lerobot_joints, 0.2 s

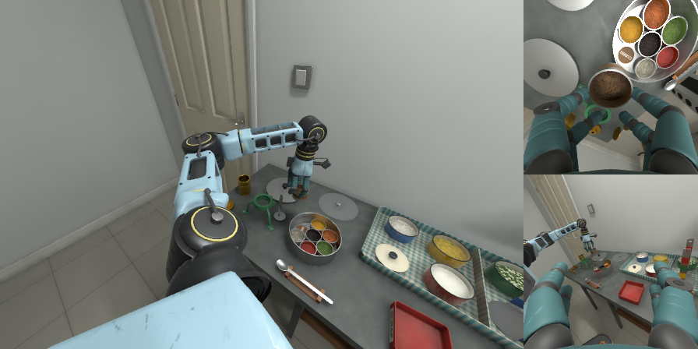R joints -22 51 42 136 130 -64 60, 360 -198 1148, 34 93 -15, 89 -37 -26, 112, tips 19 -66 131, 19 66 131, -19 66 131, -19 -66 131. L joints 68 88 -61 103 -91 102 -101, 389 471 987, -9 5 -99, -43 -90 0, 50, tips 19 32 131, 19 -34 131, -19 -19 129, -19 20 129. Torso joints 684. Base. Head 66 36. Camera 87 81 1400, 32 74 -59, 92 -40 0
{"right_j1.pos": -21.7, "right_j2.pos": 50.7, "right_j3.pos": 41.6, "right_j4.pos": 136.1, "right_j5.pos": 129.8, "right_j6.pos": -64.3, "right_j7.pos": 59.8, "right_grip.pos": 100, "right_thumb_x.pos": 18.6, "right_thumb_y.pos": -65.9, "right_thumb_z.pos": 131.1, "right_index_x.pos": 18.6, "right_index_y.pos": 65.7, "right_index_z.pos": 131.2, "right_middle_x.pos": -18.6, "right_middle_y.pos": 65.7, "right_middle_z.pos": 131.2, "right_ring_x.pos": -18.6, "right_ring_y.pos": -65.7, "right_ring_z.pos": 131.2, "left_j1.pos": 67.8, "left_j2.pos": 87.7, "left_j3.pos": -61.1, "left_j4.pos": 102.6, "left_j5.pos": -90.8, "left_j6.pos": 102.4, "left_j7.pos": -101.0, "left_grip.pos": 45, "left_thumb_x.pos": 19.0, "left_thumb_y.pos": 32.1, "left_thumb_z.pos": 130.9, "left_index_x.pos": 18.6, "left_index_y.pos": -34.0, "left_index_z.pos": 131.3, "left_middle_x.pos": -18.6, "left_middle_y.pos": -19.1, "left_middle_z.pos": 129.0, "left_ring_x.pos": -18.6, "left_ring_y.pos": 19.7, "left_ring_z.pos": 128.8, "t1.pos": 684.2, "forward.pos": 0.0, "left.pos": 0.0, "turn_left.pos": 0.0, "pan.pos": 66.3, "tilt.pos": 36.2}

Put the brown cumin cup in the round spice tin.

{"right_j1.pos": -21.7, "right_j2.pos": 50.7, "right_j3.pos": 41.6, "right_j4.pos": 136.1, "right_j5.pos": 129.8, "right_j6.pos": -64.3, "right_j7.pos": 59.8, "right_grip.pos": 100, "right_thumb_x.pos": 18.6, "right_thumb_y.pos": -65.8, "right_thumb_z.pos": 131.2, "right_index_x.pos": 18.6, "right_index_y.pos": 65.7, "right_index_z.pos": 131.2, "right_middle_x.pos": -18.6, "right_middle_y.pos": 65.7, "right_middle_z.pos": 131.2, "right_ring_x.pos": -18.6, "right_ring_y.pos": -65.7, "right_ring_z.pos": 131.2, "left_j1.pos": 66.3, "left_j2.pos": 87.2, "left_j3.pos": -61.9, "left_j4.pos": 104.6, "left_j5.pos": -92.2, "left_j6.pos": 100.0, "left_j7.pos": -110.6, "left_grip.pos": 31, "left_thumb_x.pos": 19.0, "left_thumb_y.pos": 21.3, "left_thumb_z.pos": 129.0, "left_index_x.pos": 18.6, "left_index_y.pos": -17.0, "left_index_z.pos": 128.3, "left_middle_x.pos": -18.6, "left_middle_y.pos": -18.0, "left_middle_z.pos": 128.3, "left_ring_x.pos": -18.6, "left_ring_y.pos": 18.7, "left_ring_z.pos": 128.8, "t1.pos": 684.2, "forward.pos": 0.0, "left.pos": 0.0, "turn_left.pos": 0.0, "pan.pos": 66.2, "tilt.pos": 36.2}
